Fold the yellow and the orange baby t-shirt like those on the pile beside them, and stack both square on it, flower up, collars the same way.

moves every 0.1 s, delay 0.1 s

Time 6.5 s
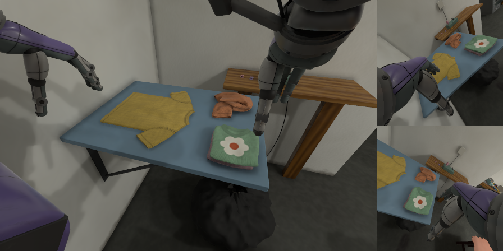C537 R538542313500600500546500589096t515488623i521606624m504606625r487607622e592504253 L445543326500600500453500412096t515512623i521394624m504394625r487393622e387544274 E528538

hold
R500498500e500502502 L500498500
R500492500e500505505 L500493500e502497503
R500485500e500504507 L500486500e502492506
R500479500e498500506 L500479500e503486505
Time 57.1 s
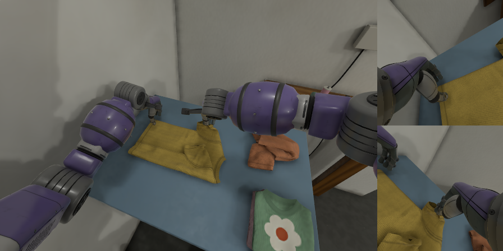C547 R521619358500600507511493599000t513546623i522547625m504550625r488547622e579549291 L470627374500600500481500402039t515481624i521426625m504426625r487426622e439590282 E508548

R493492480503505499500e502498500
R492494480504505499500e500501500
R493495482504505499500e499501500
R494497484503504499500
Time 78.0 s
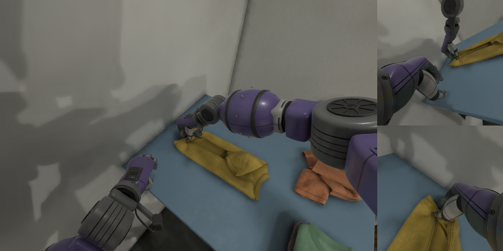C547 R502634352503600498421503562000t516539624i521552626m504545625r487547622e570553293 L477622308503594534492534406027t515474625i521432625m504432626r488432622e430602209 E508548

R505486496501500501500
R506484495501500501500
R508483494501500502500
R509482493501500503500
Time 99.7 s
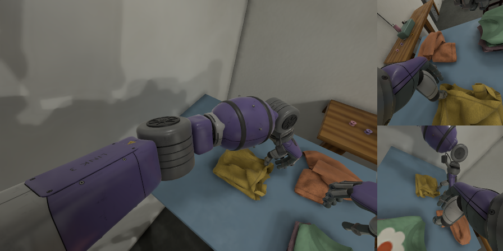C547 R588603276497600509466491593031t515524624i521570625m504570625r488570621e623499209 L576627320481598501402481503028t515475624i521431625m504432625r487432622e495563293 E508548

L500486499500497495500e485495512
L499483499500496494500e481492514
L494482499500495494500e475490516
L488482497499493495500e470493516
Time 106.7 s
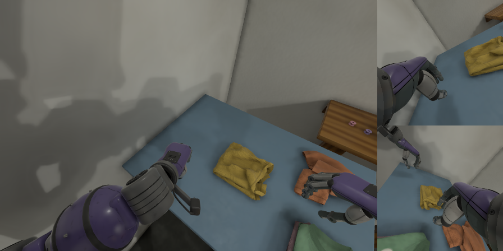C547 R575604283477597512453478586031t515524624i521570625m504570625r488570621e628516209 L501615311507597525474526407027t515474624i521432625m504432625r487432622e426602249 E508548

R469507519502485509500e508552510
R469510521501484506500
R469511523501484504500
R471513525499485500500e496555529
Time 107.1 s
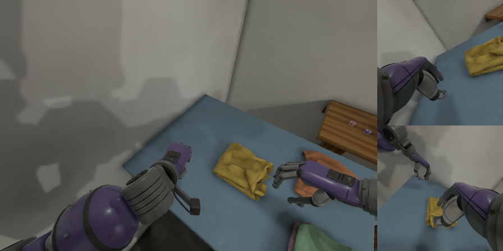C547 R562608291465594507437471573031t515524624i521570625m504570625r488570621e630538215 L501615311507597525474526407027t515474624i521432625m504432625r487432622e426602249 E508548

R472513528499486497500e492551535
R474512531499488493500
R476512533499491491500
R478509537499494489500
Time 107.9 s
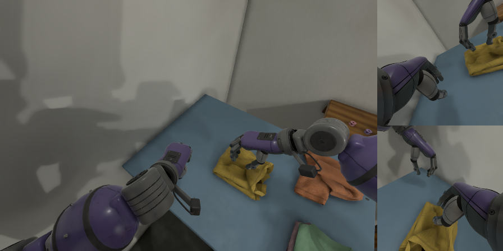C547 R544615318489599498419492559031t515524624i521570625m504570625r488571621e616567249 L501615311507597525474526407027t515474624i521432625m504432625r487432622e426602249 E508548

R488495526501503491500e481508527
R491496519501503493500
R493496513502502495500
R496498507
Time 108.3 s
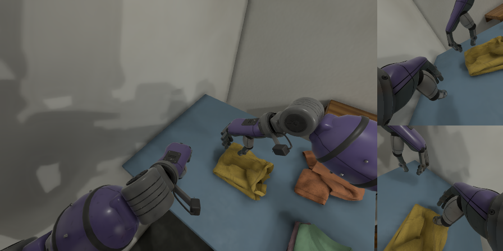C547 R540613327499600499421500562031t515524624i521570625m504570625r488571621e609569258 L501615311507597525474526407027t515474624i521432625m504432625r487432622e426602249 E508548

hold
R500500500500500500500
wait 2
R499503501499500499500t500496500i500504500m500504500r500504500
R497506501499500498500t500490500i500510500m500510500r500509500
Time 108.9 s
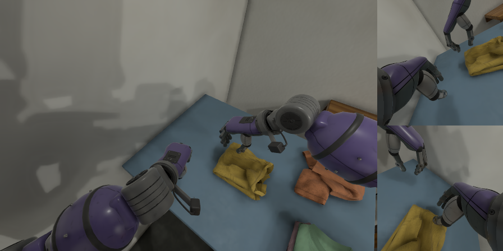C547 R540613327500600500421500562031t515524624i521570625m504570625r488571621e608569259 L501615311507597525474526407027t515474624i521432625m504432625r487432622e426602249 E508548

R495509502498500498500t500489500i500511500m500510500r500510500
R495511502498500497500i500507500
R495512503498500497500
R495513502498500497500t500499500
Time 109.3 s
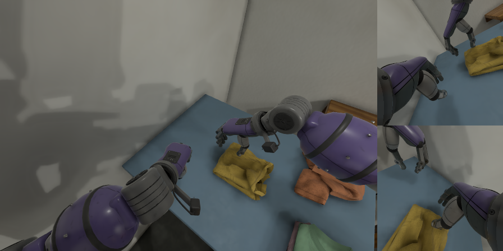C547 R538617328504600497421505562052t515513624i521580625m504580625r488581621e605571262 L501615311507597525474526407027t515474624i521432625m504432625r487432622e426602249 E508548

R497515502497500497500
R498516501497500496500
R499517501
R499516501
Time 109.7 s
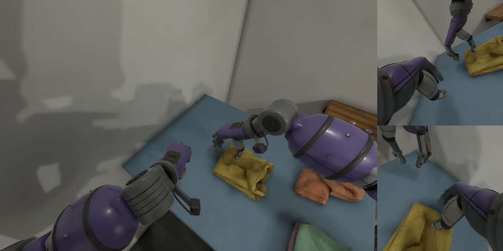C547 R537623329509599493422511561053t515513624i521580625m504581625r488581621e602573264 L501615311507597525474526407027t515474624i521432625m504432625r487432622e426602249 E508548

R500516500
R499515500500500499500
R499514500
R499512500
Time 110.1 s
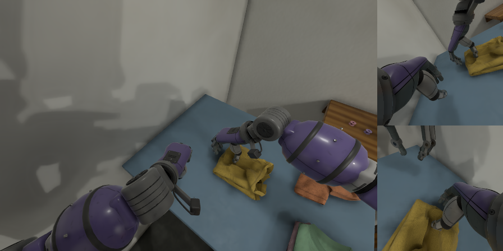C547 R537630329509599493422512561053t515513624i521580625m504581625r488581621e600576263 L501615311507597525474526407027t515474624i521432625m504432625r487432622e426602249 E508548

R501511500499500500500
R501508500
R500504500
hold
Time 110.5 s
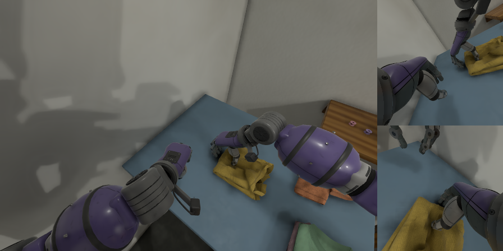C547 R537633329509599492422512561053t515513624i521580625m504581625r488581621e600577263 L501615311507597525474526407027t515474624i521432625m504432625r487432622e426602249 E508548

R500501500
hold
Rt500503500i500497500m500497500r500497500
R501501499t500505500i500495500m500495500r500495500
R502501499t500505500
R502501498t500505500i500495500m500495500r500495500
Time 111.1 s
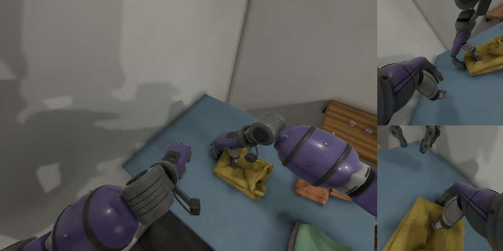C547 R537634329509599492422512561047t515515625i521577625m504577625r488578621e600577263 L501615311507597525474526407027t515474624i521432625m504432625r487432622e426602249 E508548

R502501498t500505500i500495500m500495500r500495500
R502501498m500495500
R502501499t501505500i500496500m500495500r500496500
R502501499t501505500i500496500m500495500r500496500
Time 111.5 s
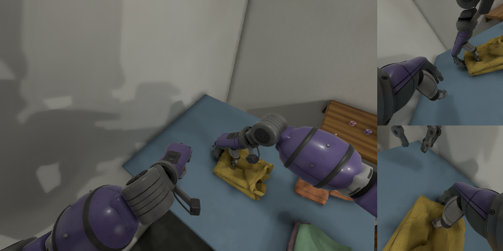C547 R538634328510599492422512561038t514518625i521572625m504571625r488572621e600577262 L501615311507597525474526407027t515474624i521432625m504432625r487432622e426602249 E508548

R503501498t500505500i500496500m500495500r500496500
Rt500505500i500496500m500495500r500496500
R502501498t500506500i500496500m500495500r500496500
R502502498t500506500i500496500m500495500r500496500
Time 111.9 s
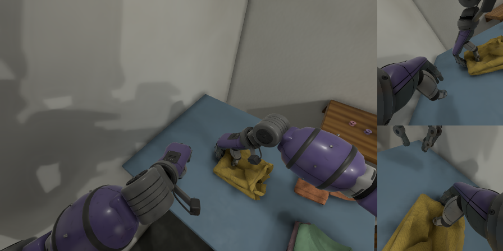C547 R539634328510599492422512561028t515523625i521567625m504565625r488567621e601576261 L501615311507597525474526407027t515474624i521432625m504432625r487432622e426602249 E508548

R502502498t500506500i500496500m500495500r500496500
R502502498t500507499i500496500m500495500r500496500
R503502498t500507499i500495500m500495500r500496500
R503503498t500507499i500495500m500495500r500496500
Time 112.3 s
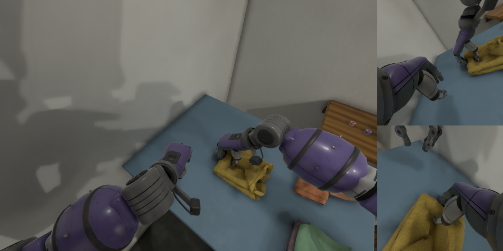C547 R539633327510599492422512561019t515527625i521563625m504559625r488562621e602576261 L501615311507597525474526407027t515474624i521432625m504432625r487432622e426602249 E508548

R502503498i500495500m500494500r500496500
R502502498t500501500i500494500m500494500r500496500
R502503498i500494500m500494500r500496500
R502503498i500494500m500493499r500495500
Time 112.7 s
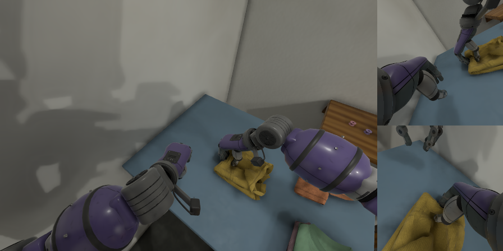C547 R540633326510599492422512561011t515529625i521557626m504554626r488558621e603576260 L501615311507597525474526407027t515474624i521432625m504432625r487432622e426602249 E508548

Ri500493499m500493499r500495500
Ri500493499r500495500 L500500500
Rt500503500m501497499r500495500
Rt502521494i499489496m501493496r500494500
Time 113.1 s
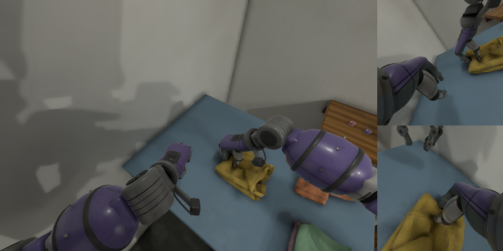C547 R540633326509599493422512561008t515527625i521552626m503549627r488552622e603576260 L501615311507597525474526407027t515474624i521432625m504432625r487432622e426602249 E508548

Rt504537485i498481490m502488493
Rt506547476i497474486m502485491
hold
hold
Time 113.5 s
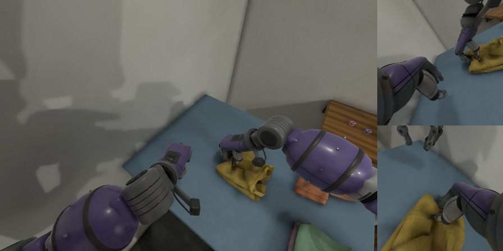C547 R541633326509599492422512561002t515533624i521550626m503548626r488547622e603576260 L501615311507597525474526407027t515474624i521432625m504432625r487432622e426602249 E508548

Rt506544476i497473485
R500502499i497472485
R501498499t506544476
R501494498
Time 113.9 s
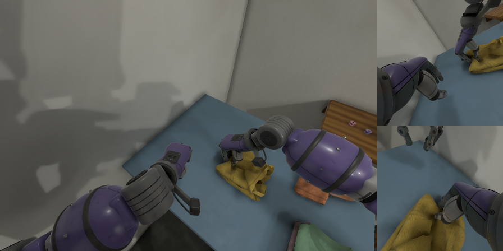C547 R541633326510599492422512561001t515533624i521550626m503549626r488547622e603576260 L501615311507597525474526407027t515474624i521432625m504432625r487432622e426602249 E508548

R502490498
R503486498501500501500t506544476
R503484498
R504483497501500501500
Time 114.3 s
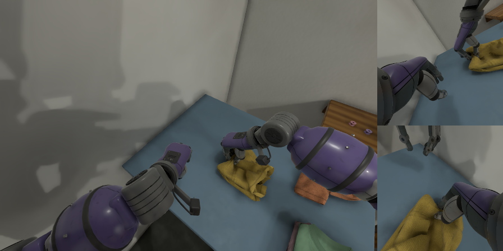C547 R542629325509599493422511561001t515533624i521550626m503548626r488547622e605575259 L501615311507597525474526407027t515474624i521432625m504432625r487432622e426602249 E508548

R504483496501500501500
R506482496501500502500
R507480495501500502500
R509480493502500502500
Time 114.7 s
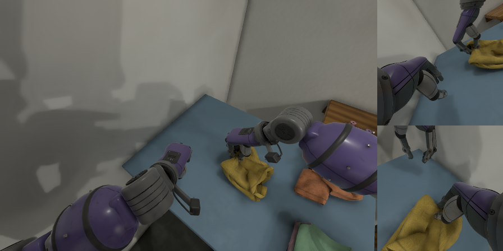C547 R544620323506600495422508562001t515533624i521551626m503548626r488547622e609571256 L501615311507597525474526407027t515474624i521432625m504432625r487432622e426602249 E508548

R509480492502500502500
R510480492502500503500
R510479492502500503500
R511479492502500503500
